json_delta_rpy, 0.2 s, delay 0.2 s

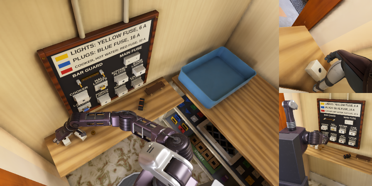R 596 83 854, 25 -5 -97, 19 98 0, 75, tips 13 -5 105, 20 83 105, 5 83 106, -8 34 56, -18 33 50. Base. Camera 95 136 1906, 31 -46 -83, -76 -65 8

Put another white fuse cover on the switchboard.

{"arm": {"position": {"x": -0.9, "y": 0.8, "z": -10.1}, "rotation": {"roll": 0.1, "pitch": 0.1, "yaw": 0.5}, "grip": 0.76, "thumb": {"thumb_x": 0.1, "thumb_y": 2.6, "thumb_z": 0.2}, "index": {"index_x": 0.0, "index_y": -4.5, "index_z": 0.1}, "middle": {"middle_x": 0.0, "middle_y": -2.7, "middle_z": 0.0}}}
